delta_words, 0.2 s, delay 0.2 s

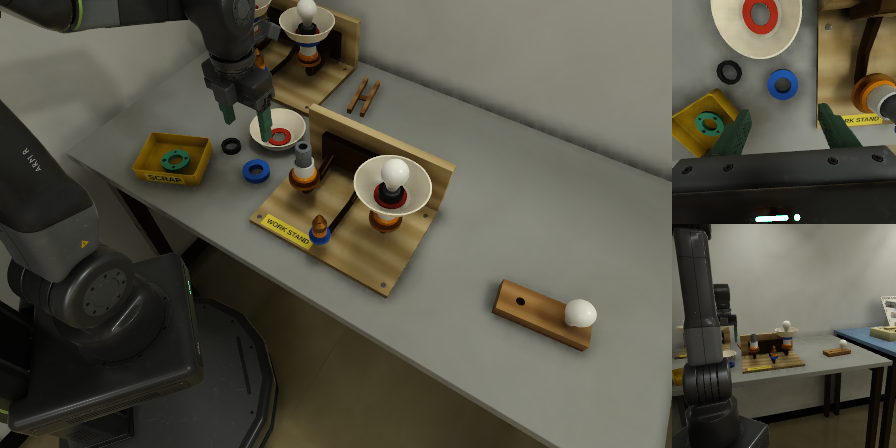R -150 524 575, 1 100 0, 85 0 -53, 75. Camera 661, 2 83 56, 100 -2 0

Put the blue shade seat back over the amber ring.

R left 1 down 72 away 1 tipaway 0
